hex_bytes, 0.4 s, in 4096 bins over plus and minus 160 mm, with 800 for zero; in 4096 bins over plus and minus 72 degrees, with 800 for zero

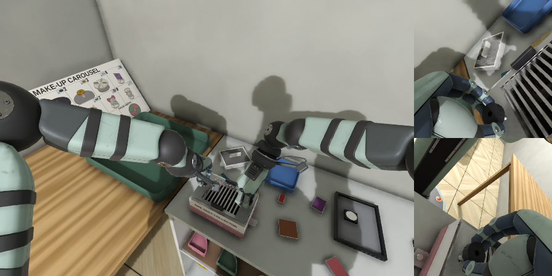R 117 487 304, 0 100 0, -74 0 -67, 20, tips 12 23 104, 20 56 105, 5 56 105, -9 36 47. L -11 487 374, 0 100 0, -38 -1 -93, 20, tips 13 -23 104, 20 -56 105, 5 -55 105, -9 -37 47. Base. Camera 593, 0 65 76, 100 0 0

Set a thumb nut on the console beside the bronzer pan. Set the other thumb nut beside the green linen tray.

9528567BB800803C6FEFF8118128058047F380680080080080080080067E8F37E07FF7FF8CAF09800800800800800800800800800800800800800800800
